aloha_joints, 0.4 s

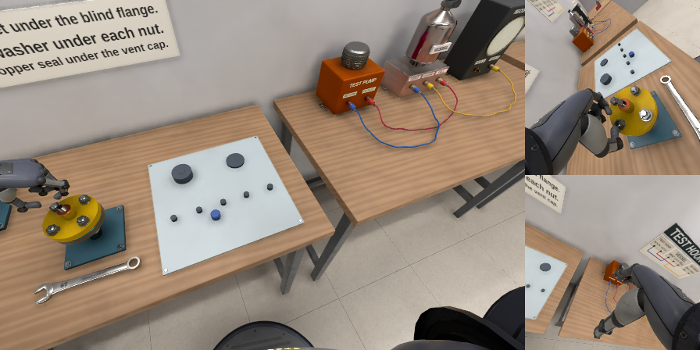R joints 132 60 -86 102 -86 97 -138, 479 -292 509, 0 0 -100, 100 0 0, 96, tips 15 -12 123, 21 106 124, 4 106 125, -13 107 122, -28 104 102. L joints 86 78 -98 88 125 -61 -71, 487 409 134, 2 1 -100, -37 93 0, 14, tips 17 -27 107, 17 -67 108, 7 -44 74, -10 -41 65, -22 -39 60. Torso joints 749. Camera 124 -13 607, 60 -10 -79, -17 -99 0
[1.499, 1.363, -1.708, 1.536, 2.179, -1.063, -1.246, 0.14, 0.017, -0.027, 0.107, 0.017, -0.067, 0.108, 0.007, -0.044, 0.074, -0.010, -0.041, 0.065, -0.022, -0.039, 0.060, 2.297, 1.040, -1.501, 1.774, -1.502, 1.699, -2.402, 1.00, 0.015, -0.012, 0.123, 0.021, 0.106, 0.124, 0.004, 0.106, 0.125, -0.013, 0.107, 0.122, -0.028, 0.104, 0.102, 0.749]

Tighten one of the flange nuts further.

[1.509, 1.368, -1.662, 1.546, 2.207, -1.235, -1.452, 0.15, 0.017, -0.027, 0.107, 0.017, -0.067, 0.107, 0.006, -0.044, 0.073, -0.010, -0.041, 0.065, -0.021, -0.039, 0.060, 2.297, 1.040, -1.501, 1.774, -1.502, 1.699, -2.402, 1.00, 0.015, -0.012, 0.123, 0.021, 0.106, 0.124, 0.004, 0.106, 0.125, -0.013, 0.107, 0.122, -0.028, 0.104, 0.102, 0.749]
